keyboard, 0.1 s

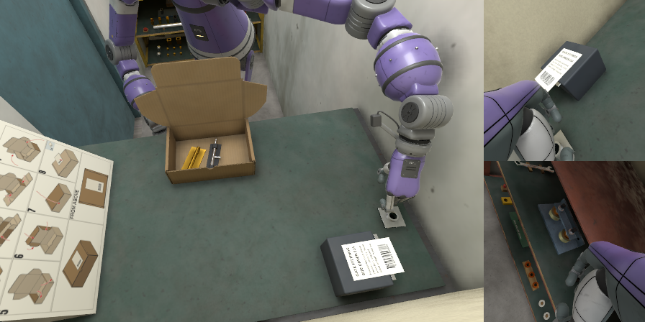R -348 982 637, -31 94 11, 60 28 -75, 16, tips 17 25 106, 17 69 108, 6 44 74, -10 40 66. L 331 608 278, 2 100 9, 14 -10 99, 24, tips 16 -19 106, 16 -74 108, 6 -43 74, -10 -40 66. Base. Camera 1557, -2 85 53, 100 3 0

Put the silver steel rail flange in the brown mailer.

R> x1 L> d16 f5 s3 k1 q5 l1
